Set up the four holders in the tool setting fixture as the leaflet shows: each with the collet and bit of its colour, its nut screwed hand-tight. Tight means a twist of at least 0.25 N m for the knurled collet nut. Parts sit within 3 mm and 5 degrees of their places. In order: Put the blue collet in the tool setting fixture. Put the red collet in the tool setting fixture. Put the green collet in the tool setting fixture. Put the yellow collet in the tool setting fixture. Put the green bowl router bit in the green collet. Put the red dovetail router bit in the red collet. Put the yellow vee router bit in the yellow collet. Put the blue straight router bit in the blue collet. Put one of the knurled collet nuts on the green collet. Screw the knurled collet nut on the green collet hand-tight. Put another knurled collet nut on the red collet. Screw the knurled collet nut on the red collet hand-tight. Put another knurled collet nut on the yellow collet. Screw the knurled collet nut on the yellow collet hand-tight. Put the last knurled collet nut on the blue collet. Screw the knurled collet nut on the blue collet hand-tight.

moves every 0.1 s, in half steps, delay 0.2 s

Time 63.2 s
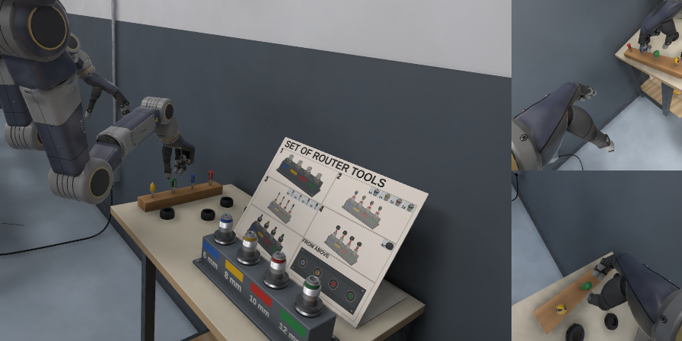C519 R449604525500600500537500593033t515523625i523571625m506571626r490540566l478539560e422576428 L386575561500600500411500454096t515512623i521394624m504394625r487393622l472396602e356578500

hold
hold
hold
R502498496
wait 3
R500510498
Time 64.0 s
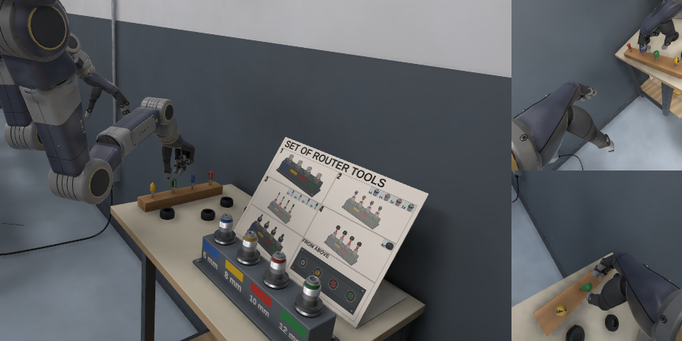C519 R449604525500600500537500593033t515523625i523571625m506571626r490540566l478539560e422576428 L386575561500600500411500454096t515512623i521394624m504394625r487393622l472396602e356578500

R500520498
R500526496
R500528496
R500528496
R498522496
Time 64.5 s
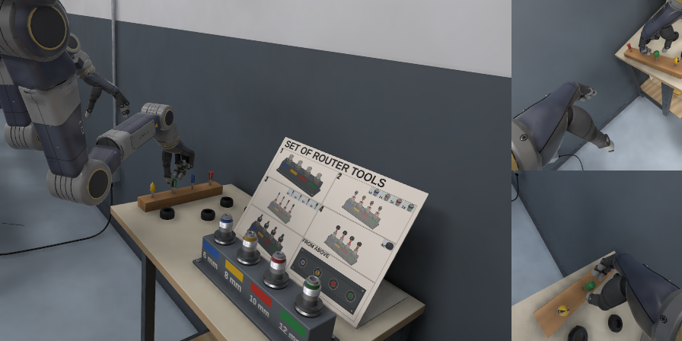C519 R450609524500600500537500593033t515523625i523571625m506571626r490540566l478539560e421576427 L386575561500600500411500454096t515512623i521394624m504394625r487393622l472396602e356578500

R498512498
hold
R500498498
Rt500505500i500496500m500495500
Rt500506500
Rt500506500i500495500m500494500
